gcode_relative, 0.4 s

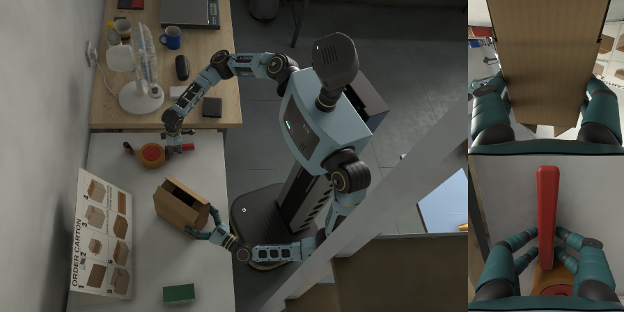R 469 -318 30, 0 0 -100, 18 98 0, 21, tips 18 -18 131, 19 19 131, -19 21 131, -19 -19 131. L 499 60 117, 51 -86 0, 86 51 0, 108, tips 19 60 132, 19 -63 131, -19 -63 131, -19 61 131. Base. Camera 718 558 1489, -28 -44 -85, -91 39 10

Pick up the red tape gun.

T1 G91 G1 X0.0 Y0.0 Z0.0 A0.0 B0.0 C0.0 S0.0
T1 M100 (thumb) 0.1 13.8 -5.5
T1 M100 (index) 0.0 -19.2 -8.4
T1 M100 (middle) 0.0 -18.5 -6.8
T1 M100 (ring) 0.0 18.4 -7.5
T2 G91 G1 X0.0 Y0.0 Z0.0 A0.0 B0.0 C0.0 S92.6
T2 M100 (index) -1.0 -0.3 -0.3
T2 M100 (middle) 0.0 0.5 0.9
